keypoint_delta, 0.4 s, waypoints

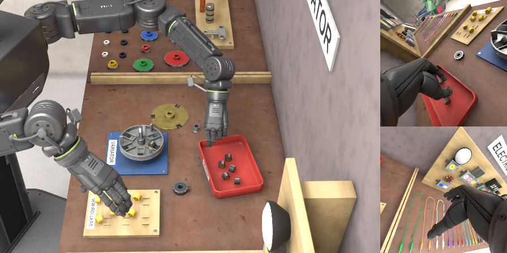R -156 893 713, 0 100 0, 92 0 -39, 81, tips 13 -10 103, 18 89 104, 3 90 105, -11 90 102, -24 88 86. L 71 1146 1122, 1 100 0, 9 0 100, 12, tips 12 -22 105, 13 -57 106, 6 -37 61, -8 -34 53, -18 -33 49. Base. Camera 1235, 1 70 71, 100 -1 0

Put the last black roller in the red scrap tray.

R500500500500500500500500500 L350490507507501493488501507t500500500i500500500m500500501r500500502l500500501 B500500500
